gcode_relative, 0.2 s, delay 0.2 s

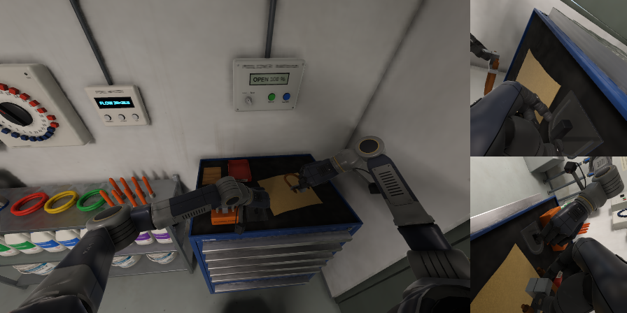R 503 -302 136, 40 11 -91, -26 97 0, 9, tips 15 29 124, 16 60 126, 7 45 62, -10 43 56, -22 42 51. L 493 -125 37, 41 0 -91, 0 100 0, 17, tips 15 -24 124, 16 -68 126, 6 -43 74, -10 -40 66, -21 -39 60. Base. Camera 121 -8 597, 79 -6 -62, -8 -100 0

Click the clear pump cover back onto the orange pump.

T1 G91 G1 X0.0 Y0.0 Z0.0 A0.0 B0.0 C0.0 S0.0
T2 G91 G1 X0.2 Y0.1 Z-2.8 A0.0 B0.0 C0.0 S6.4
T2 M100 (thumb) 0.1 -2.7 0.5
T2 M100 (index) 0.1 4.1 0.1
